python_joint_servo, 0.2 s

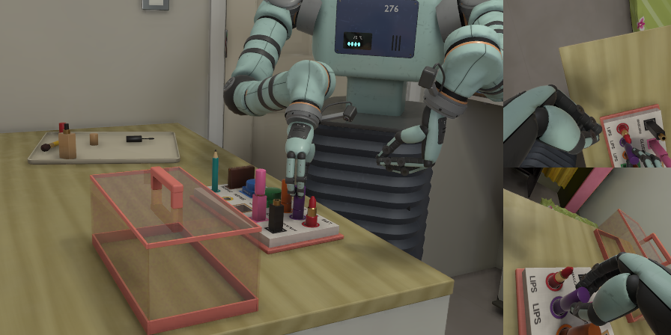R joints 51 13 -36 83 41 -99 79, 578 -30 877, 1 2 -100, 100 0 1, 14, tips 12 26 104, 20 53 106, 6 52 105. L joints 68 23 -15 48 102 -124 147, 621 117 957, -9 -88 -47, -4 -47 88, 0, tips 10 -34 103, 18 -38 104, 3 -42 105. Torso joints 263. Base. Camera 1553 234 1195, -91 -33 -27, -35 94 4
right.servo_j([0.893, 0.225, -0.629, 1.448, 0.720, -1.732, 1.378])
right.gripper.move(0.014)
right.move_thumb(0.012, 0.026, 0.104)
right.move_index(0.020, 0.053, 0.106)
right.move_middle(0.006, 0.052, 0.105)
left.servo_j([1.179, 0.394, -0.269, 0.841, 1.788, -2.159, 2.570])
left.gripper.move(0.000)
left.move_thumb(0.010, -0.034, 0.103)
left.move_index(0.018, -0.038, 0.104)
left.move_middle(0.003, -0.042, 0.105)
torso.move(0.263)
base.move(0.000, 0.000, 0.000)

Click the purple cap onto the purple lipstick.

right.servo_j([0.894, 0.225, -0.629, 1.448, 0.720, -1.733, 1.378])
right.gripper.move(0.015)
right.move_thumb(0.012, 0.025, 0.104)
right.move_index(0.020, 0.054, 0.106)
right.move_middle(0.006, 0.053, 0.105)
left.move_thumb(0.011, -0.036, 0.103)
left.move_index(0.019, -0.041, 0.104)
left.move_middle(0.003, -0.041, 0.104)
